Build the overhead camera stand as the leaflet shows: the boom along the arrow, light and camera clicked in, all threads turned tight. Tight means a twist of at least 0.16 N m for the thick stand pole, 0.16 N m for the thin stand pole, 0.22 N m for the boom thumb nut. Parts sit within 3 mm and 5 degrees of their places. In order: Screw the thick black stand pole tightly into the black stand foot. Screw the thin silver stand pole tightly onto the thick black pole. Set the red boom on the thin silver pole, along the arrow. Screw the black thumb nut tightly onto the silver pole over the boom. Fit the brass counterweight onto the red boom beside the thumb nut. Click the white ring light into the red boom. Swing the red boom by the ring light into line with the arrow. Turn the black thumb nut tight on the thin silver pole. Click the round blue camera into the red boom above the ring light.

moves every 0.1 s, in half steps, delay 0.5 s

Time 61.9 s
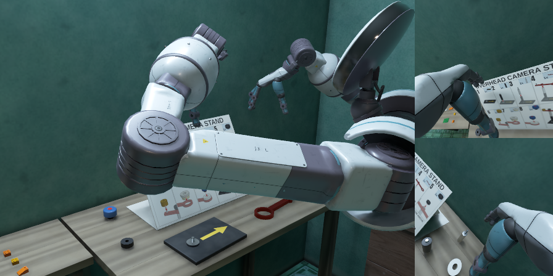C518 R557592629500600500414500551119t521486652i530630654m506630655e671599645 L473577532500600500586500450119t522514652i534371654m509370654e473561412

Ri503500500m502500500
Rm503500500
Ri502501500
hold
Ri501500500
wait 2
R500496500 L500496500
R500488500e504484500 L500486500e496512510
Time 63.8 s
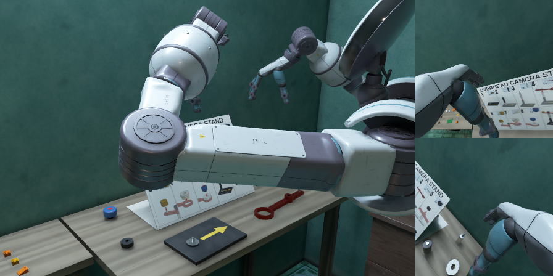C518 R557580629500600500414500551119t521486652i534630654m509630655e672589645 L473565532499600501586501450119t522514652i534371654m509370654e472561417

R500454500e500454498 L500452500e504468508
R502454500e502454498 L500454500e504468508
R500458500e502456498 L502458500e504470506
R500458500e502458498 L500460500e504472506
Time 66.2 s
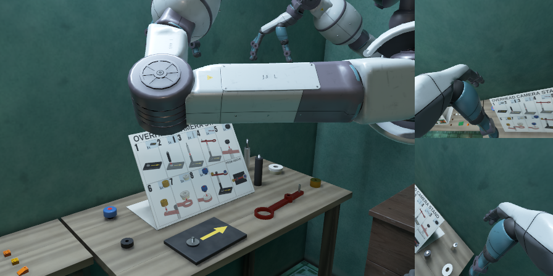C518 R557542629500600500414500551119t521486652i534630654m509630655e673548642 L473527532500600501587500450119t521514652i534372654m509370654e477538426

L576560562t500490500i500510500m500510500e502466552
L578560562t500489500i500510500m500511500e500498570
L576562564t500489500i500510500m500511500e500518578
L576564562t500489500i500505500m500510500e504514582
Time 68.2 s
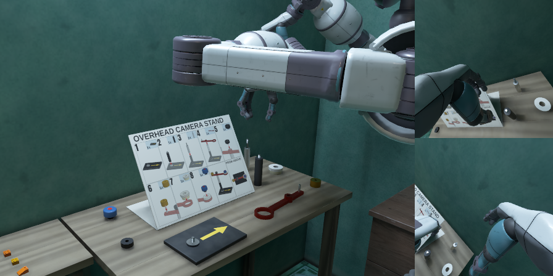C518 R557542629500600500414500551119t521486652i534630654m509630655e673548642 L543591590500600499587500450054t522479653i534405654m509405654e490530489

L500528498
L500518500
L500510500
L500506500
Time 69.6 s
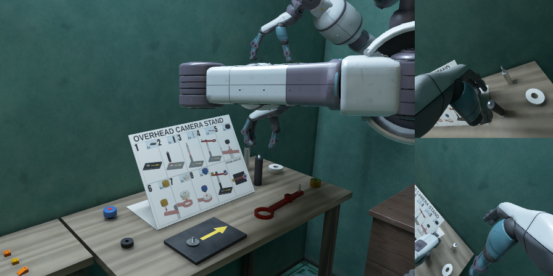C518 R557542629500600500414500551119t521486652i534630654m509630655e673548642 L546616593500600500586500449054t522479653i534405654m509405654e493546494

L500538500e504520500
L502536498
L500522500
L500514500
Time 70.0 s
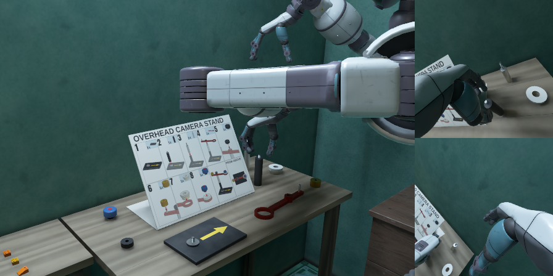C518 R557542629500600500414500551119t521486652i534630654m509630655e673548642 L544624594500600500586500449054t522479653i534405654m509405654e494549494

L500508500
hold
hold
L500500500
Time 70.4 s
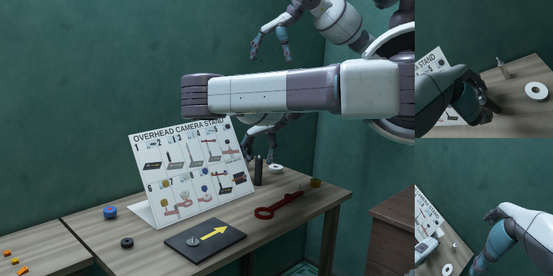C518 R557542629500600500414500551119t521486652i534630654m509630655e673548642 L545631594500600500586500449054t522479653i534405654m509405654e494553494

Lt500497500i500503500m500503500
Lt500495500i500505500m500504500
Lm500504500
Lt500496500i500504500m500504500
Lt499497500i500504500m500504500
Lt499497500i500504500m500504500
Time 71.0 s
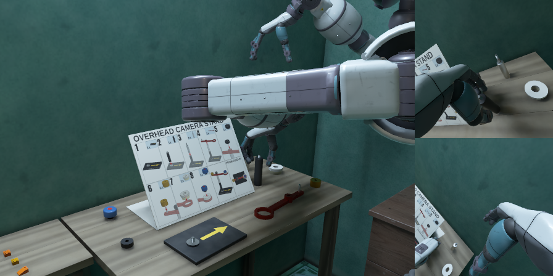C518 R557542629500600500414500551119t521486652i534630654m509630655e673548642 L545633594500600500586500450054t522479653i534405654m509405654e495555494

Lt500497500i500504500m500504500
Lt500497500i500504500m500504500
Lt500497500i500504500m500504500
Lt500496500i500504500m500504500
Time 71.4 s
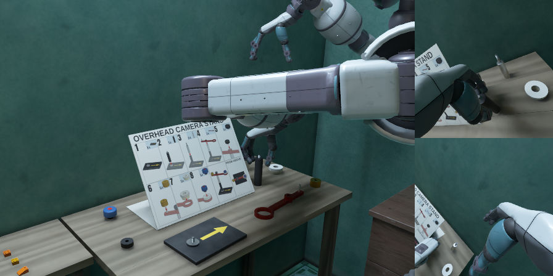C518 R557542629500600500414500551119t521486652i534630654m509630655e673548642 L545633594500600500586500450044t522474653i534410654m509410654e495555494

Li500504500m500504500
Lt500496500i500504500m500504500
Lt500496500i500504500m500504500
Lt500496500i500505500m500504500
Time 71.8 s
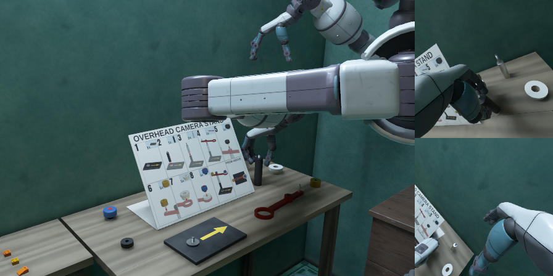C518 R557542629500600500414500551119t521486652i534630654m509630655e673548642 L545633594500600500586500450036t521471653i534415654m509415654e495555494

Lt500501500i500505500m501500500
Lt500495499i499502499m500502499
Lt501485496i499505498m500506497
Lt502482495m499507497
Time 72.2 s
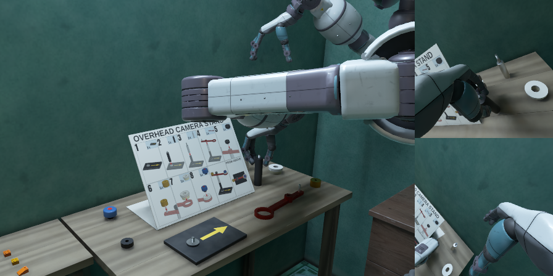C518 R557542629500600500414500551119t521486652i534630654m509630655e673548642 L545633594500600500586500450027t522467653i534420654m509420654e495555494

L500484500t502485496i499506498
L500460500t501485496i499508497m500508497
L500428500t501484496e492456500
L500402500500502500500t502482495i498509497m500509497e490440498
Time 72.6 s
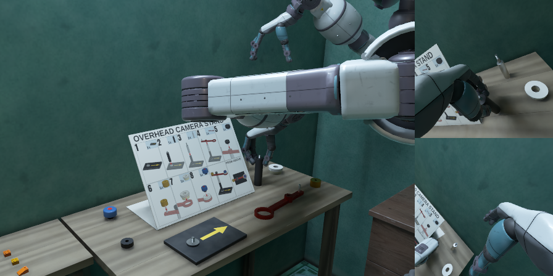C518 R557542629500600500414500551119t521486652i534630654m509630655e673548642 L544633594500600500586500450024t521467653i534424655m509421654e495555494

L492392488500506500500t502480494i498510497m499510496e482434482
L482396468498514500500t502478494m499511496e470436456
L468414444498518500500e458444426
L458430426500520500500i498511497e452450402
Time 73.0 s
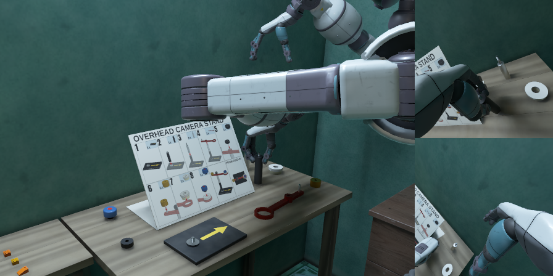C518 R557542630500600500414500551119t521486652i534630654m509630655e673548642 L544630594500600500586500450021t522464653i534423654m509422654e494553494

L452450412500522498500e452462380
L450464404500524498500e453472364
L448474402498526498500e461478356
L446486400498528500500e469486350
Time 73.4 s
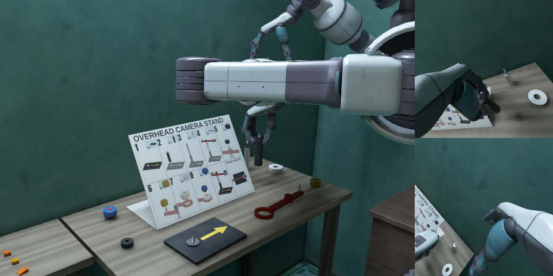C518 R557542630500600500414500551119t521486652i534630654m509630655e673548642 L543610591500600500584500445021t522463653i534423654m509422654e490541490

L444488402500528500500e479488344
L446496400500528498500e489496338
L446500400498528498500e499498334
L446504400498528498500e511498336
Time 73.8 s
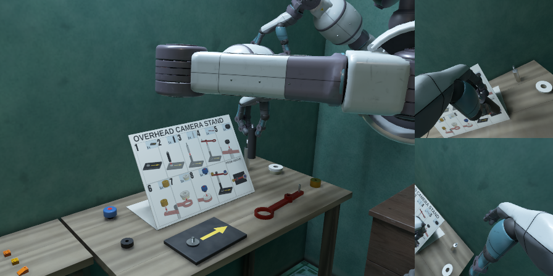C518 R557542630500600500414500551119t521486652i534630654m509630655e674548642 L534598574500600501574501433020t522463653i534423655m509422654e481532467

L446508400500528498500e523500336
L448512400500528498500e533502340
L446512402500528500500e543502350
L446516402498528500500e549502362
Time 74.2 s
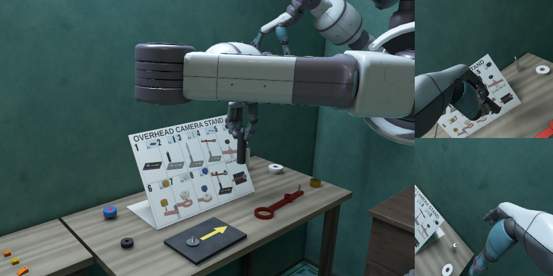C518 R557542630500600500414500551119t521486652i534630654m509630655e673548642 L523596554499600501559501420020t522463653i533423655m509422654e476530435

L446520402498528498500e555502370
L448524404500526498500e560506382
L448526404500524500500e562506394
L448532404498524500500e560508408
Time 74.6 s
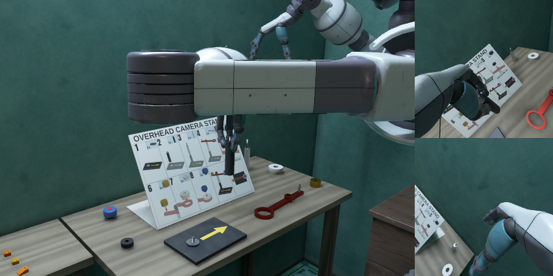C518 R557542629500600500414500551119t521486652i534630654m509630655e673548642 L512597533500600501542501409020t522463653i533423655m509422654e481531402

L450538408498524500500e556512422
L452546410500522498500e554514432
L460552426500518498500
L470550448500514500500
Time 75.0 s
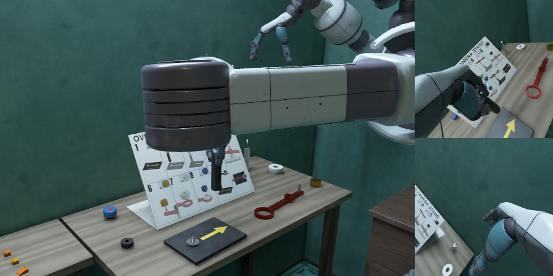C518 R557542629500600500414500551119t521486652i534630654m509630655e673548642 L502601513500600500523500403020t522463653i533423655m509422654e492531374

L484548472498510502500
L494538490
L500526500
L502516502
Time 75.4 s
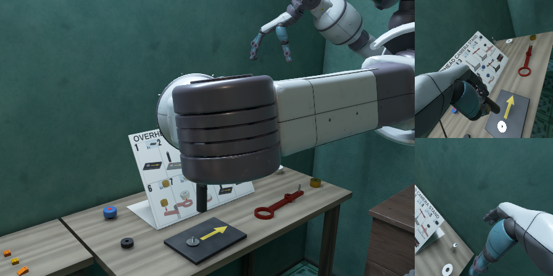C518 R557542629500600500414500551119t521486652i534630654m509630655e673549642 L492609493500600500507500400020t522463653i533423655m509422654e504534357

L500508500
L500504500500500500500
hold
L500500500
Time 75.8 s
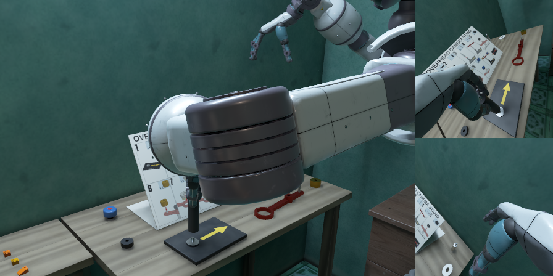C518 R557542629500600500414500551119t521486652i534630654m509630655e673548642 L487619486500600500500500400020t521463653i533423655m509422654e508536353

hold
hold
L498500498502500500500
L498502498504500502500
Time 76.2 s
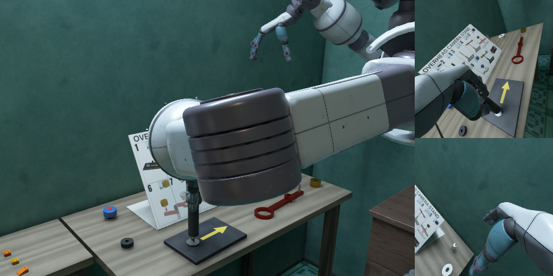C518 R557542629500600500414500551119t521486652i534630654m509630655e673548642 L487622486500600500500500400020t522463653i533423655m509422654e507537354

L498508498
L500512500
L500512500
L500510500
L500510500
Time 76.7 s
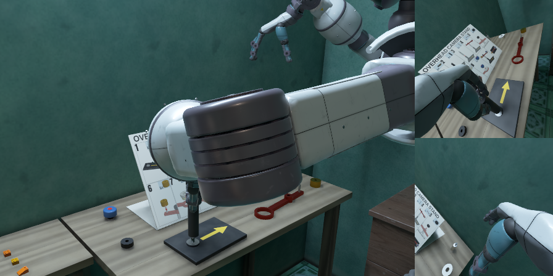C518 R557542630500600500414500551119t521486652i534630654m509630655e673548642 L487622486500600501500501400020t521463653i533423655m509422654e507537354

L500510500
L500508500
L500504500
hold
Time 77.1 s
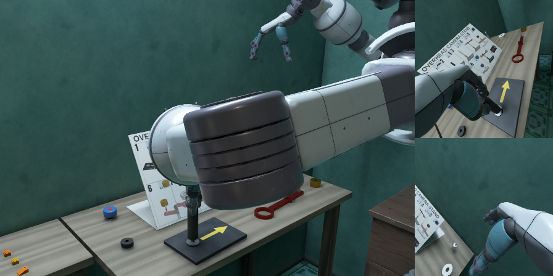C518 R557542629500600500414500551119t521486652i534630654m509630655e673548642 L487625486499600502500502400020t522463653i533423655m509422654e508538353

L500502500
hold
hold
L500502500500524500500t502481494i499510497m499510496
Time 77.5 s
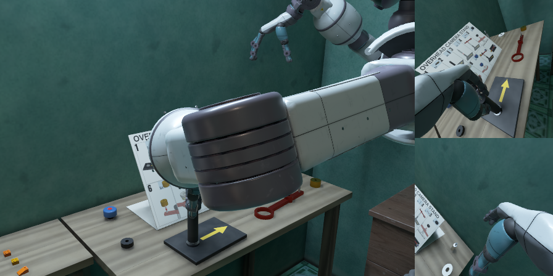C518 R557542629500600500414500551119t521486652i534630654m509630655e673548642 L487626486499600502500502400020t522463653i534423655m509422654e507539354

L500502498500548500500t502483495i499509497m500509496
L498502498500566498500t502484495e470498536
L498502498500574498500t501485496m500509497
L498502498498586500500
L500502498498598500500t501486496i498508497m499509497e446510578
L498502498498610498500
L498502498498616498500e436506612
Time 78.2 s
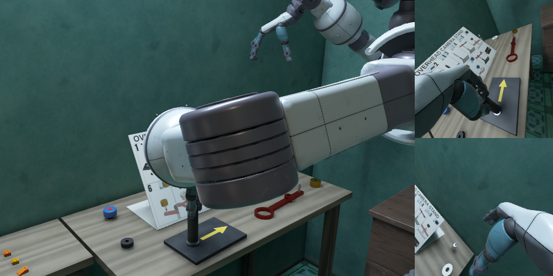C518 R557542629500600500414500551119t521486652i534630654m509630655e673548642 L487626486499600502484502401020t522463653i534423655m508422654e506539356

L498502498498620500500
L498500500496622500500e446496618
L498500498496622502500
L498502498496620502500t502487496i499507498m500507497e464490604
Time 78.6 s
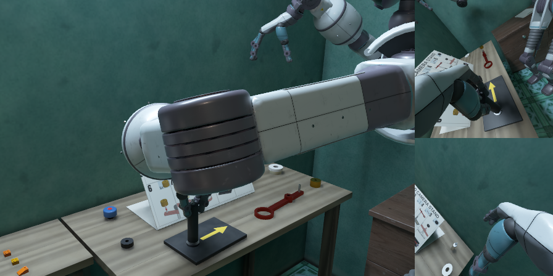C518 R557542630500600500414500551119t521486652i534630654m509630655e673548642 L487626486500600502432501427021t521463653i534423654m509421654e497540367

L498502498496620502500t501494499i500503499m500503499
L496500500496620502500t500499500i500499500m500499500e478482578
L498500498498586500500t501500500
L498500498498538500500i500498500m500499500
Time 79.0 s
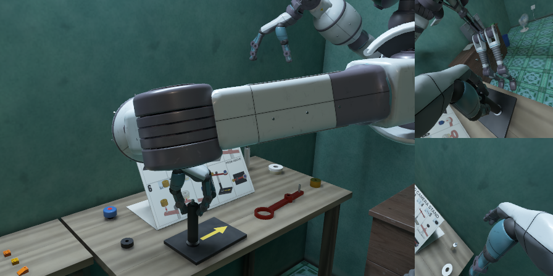C518 R557542630500600500414500551119t521486652i534630654m509630655e673548642 L487627486502600503400502502021t521463653i533423654m508422654e486541388

L500500498498474502500t500500499i500498500m500499500
L500500500498420504500t500501500i500497500m500498500e508508466
L502500500500388502500t500505500i500494501m500493500
L502498500502378502500t500508500i500492501m501492500e524508418
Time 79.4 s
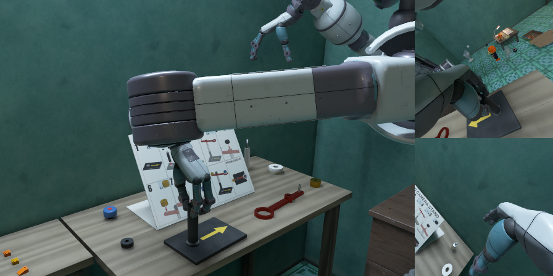C518 R557542630500600500414500551119t521486652i534630654m509630655e673548642 L487627486502600500437501577022t520465653i533423654m508421654e480539406

L502498500502376502500t500505500
L500496500502376500500i500496500m501498500e540500394
L502498498504376500500
L500498500504376500500t501498501i500501500m500501500e558494382
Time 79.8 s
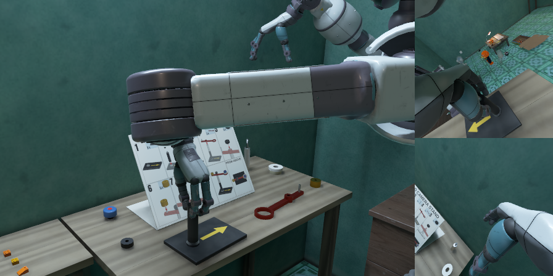C518 R557542630500600500414500551119t521486652i534630654m509630655e673548642 L486627486501600499431501572026t521466653i533421654m508419655e480539406

L502500500504380500500t501495500i500505500m500504500
L500496500504386500500t500495500m500505500
L502498500504398500500t500495500i500506500m500505500e558492412
L500496500504410500500t500496500i500505500m500505500
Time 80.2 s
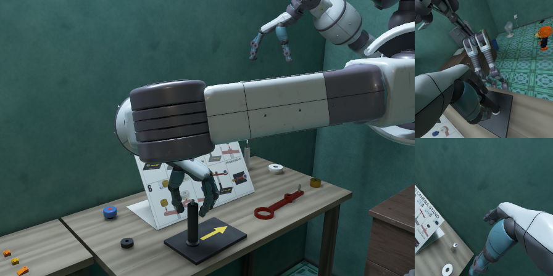C518 R557542629500600500414500551119t521486652i534630654m509630655e673548642 L487627486499600498400499496040t521473653i533413655m509411655e485541389

L500496502504420500500t500496500i500505500m500505500
L500496502504428500500t500496500i500501500m500500499
L500498502504448502500t500496500m500499499
L498498500504472502500t500499500e512494488
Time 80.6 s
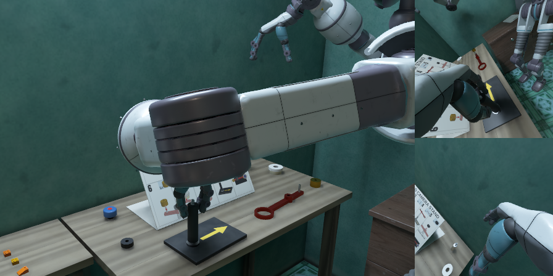C518 R557542629500600500414500551119t521486652i534630654m509630655e674548642 L487627486499600498436498423033t521469653i533416655m509415655e497540367

L498498500502504500500t501495499i499506499m500504500
L500500502502536500500t501489497i499509498m500508499
L500502502500560500500t502485495i499512496m499509497
L498500500500570500500i499510497
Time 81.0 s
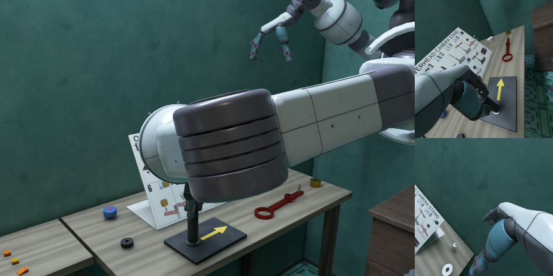C518 R557542630500600500414500551119t521486652i534630654m509630655e673548642 L487626486500600498488498401025t521464653i534420655m509419655e505538357

L498500500500580498500t501484495i498511497m500507497e458506556
L498500500500592498500t501484496m500507498
L498500500498604498500e442506588
L498500500498614500500
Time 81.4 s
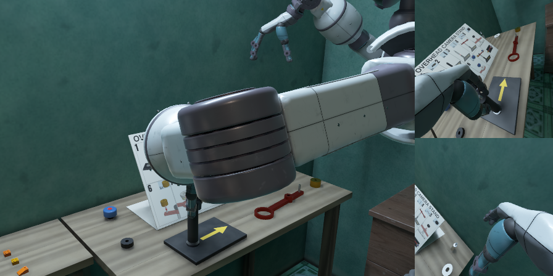C518 R557542629500600500414500551119t521486652i534630654m509630655e673548642 L487626486500600500488500401022t521463653i534420655m509420654e505538356

L500500500498620500500e440502614
L500500500496622500500
L498500500496622500500e452494614
L500500500496622500500
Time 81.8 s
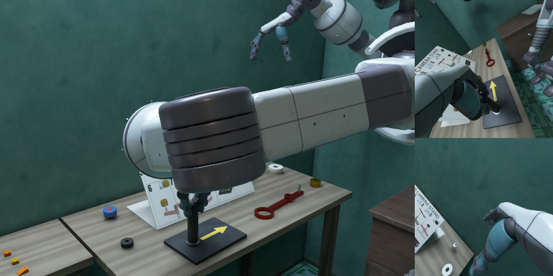C518 R557542629500600500414500551119t521486652i534630654m509630655e673548642 L486626486499600501437500422021t522462653i534421655m509421654e498539366

L500500498496622502500t501491498i499506499m500504499e470488594
L500500498498620502500t500498500i500501500m500501500
L498500498498602502500t501500500i500499500m500499500e484480562
L500500498496558502500t501500500i500499500
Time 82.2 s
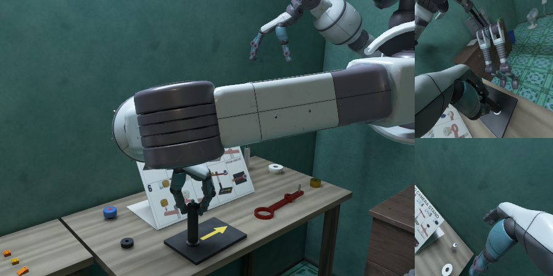C518 R557542630500600500414500551119t521486652i534630654m509630655e673548642 L486626486500600502400500494021t521462653i534422655m508421654e486540387

L500500498498502502500t500500499i500498500m500499500
L500500498500440500500i500498500m500499500
L498502498500398500500t500502500i500495500m500495500e514516446
L500502498500380500500t501507500i500492500m500492500
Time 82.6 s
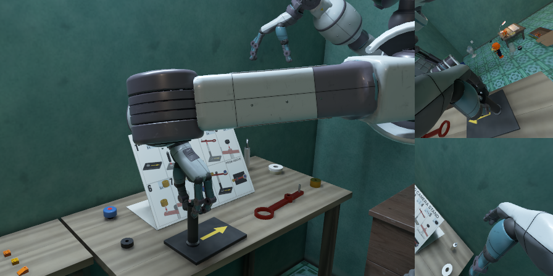C518 R557542630500600500414500551119t521486652i534630654m509630655e673548642 L487626487500600501430499572022t521463653i534422655m508421655e480539405

L500500498500376500500t500508500i500493500e528508412
L502500498502376500500t500505500m501497500
L500498500502376500500t500501500e546500388
L502500500504376498500
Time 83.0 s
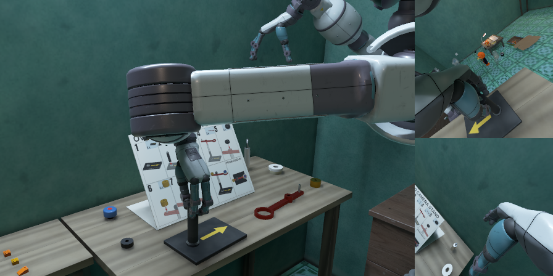C518 R557542630500600500414500551119t521486652i534630654m509630655e673548642 L487626486500600500437500578026t521466653i534420655m508419655e480538407

L500498500504378500500t500496500i500505500m500503500e560494386
L502500498504384500500t500494500i500507500m500505500
L500496500504394500500i500507500m500505500
L502498500504406500500t500496500i500507500m500505500e552488426
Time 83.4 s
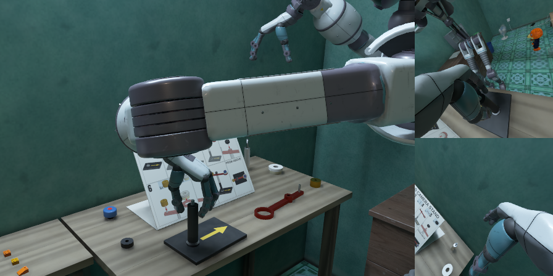C518 R557542629500600500414500551119t521486652i534630654m509630655e673548642 L486626486499600499400499504040t521473653i534412655m509412655e485540390

L500498502504418502500t500496500i500502499m500506500
L500496502504426502500t500496500m500501499
L500498502504438500500t500496500
L500498502504462500500t500496500
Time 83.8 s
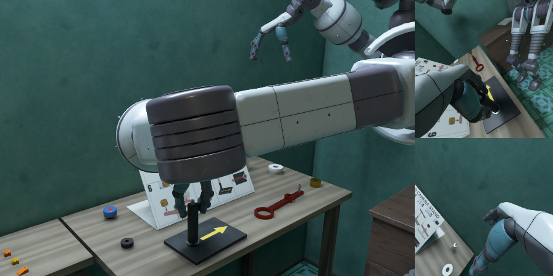C518 R557542629500600500414500551119t521486652i534630654m509630655e673548642 L486627486499600498431498428034t521469653i534416655m509415655e496539369

L500498500t500497499i499502500m500503500
Lt501491497i499505499m499506499
Lt502486496i499509498m499509498
L500500502500506500500t502485496
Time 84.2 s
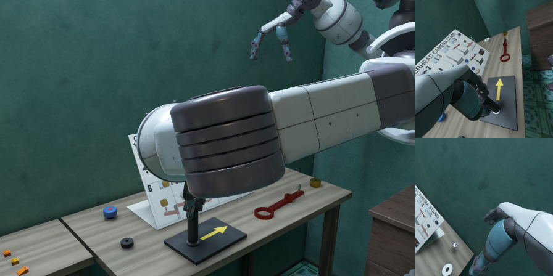C518 R557542630500600500414500551119t521486652i534630654m509630655e673548642 L487626486500600498483498401025t521464653i534420655m509419655e504538357

L498500500500528500500t502485496i499508498
L498500498500552500500t502487496i499507498
L498500498500566500500t501490497i499506498m500504498e472500534
L498500498500576500500t501488497i499507498m500506498
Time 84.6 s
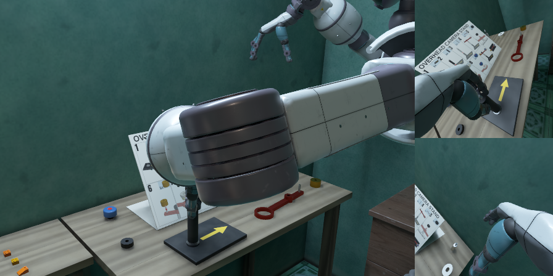C518 R557542629500600500414500551119t521486652i534630654m509630655e673548642 L487626486500600500500500400023t521463653i534420655m509419654e506538355

L496500498500588500500t501486497i498508498m500507498
L496500500498600498500t501486496i498509497m500508497e444508582
L496500500498610498500
L496500500498618500500e438500612
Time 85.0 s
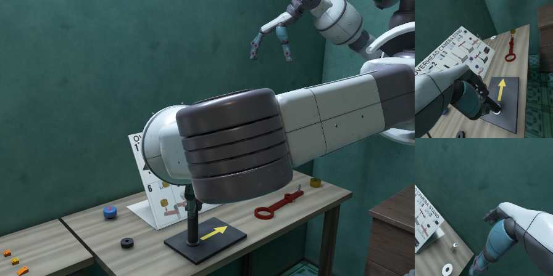C518 R557542629500600500414500551119t521486652i534630654m509630655e673548642 L487626486500600500481500402021t522462653i534421655m508421654e504538357

L496500500498620500500
L496500500496622502500e450496614
L496500500496622502500e458492610
L496500500496622502500t501489497i499508498m500507497
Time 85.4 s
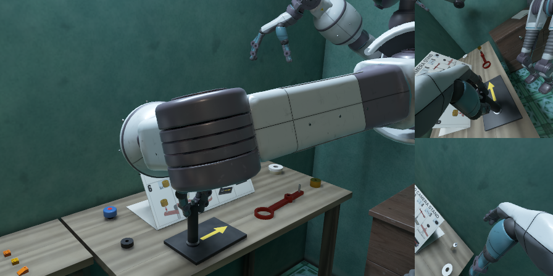C518 R557542629500600500414500551119t521486652i534630654m509630655e673548642 L486626486499600501429500430021t522461653i534420655m508420655e496540369

L496498500496620502500t500496499i500503499m500503499e474484586
L496498500496616502500t501500500i500499500m501500500
L496498498498578502500t501500500m500499500
L496500498498528502500t501500500i500498500
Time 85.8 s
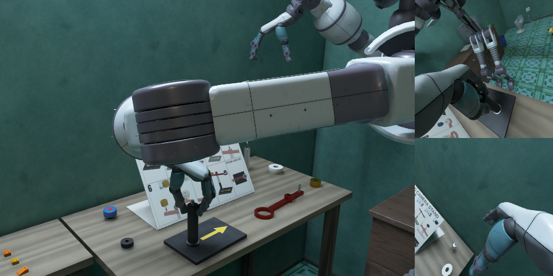C518 R557542630500600500414500551119t521486652i534630654m509630655e673548642 L486626486500600502400500506021t521461653i534420654m508420654e485540390

L498502496498462502500t501501500m500500499e502498490
L500502498500412502500t501502499i500497500m500499499
L500502498500384502500t501507500i500494501m500495500e518512432
L500500498500376500500t500508500i500494500m500493500
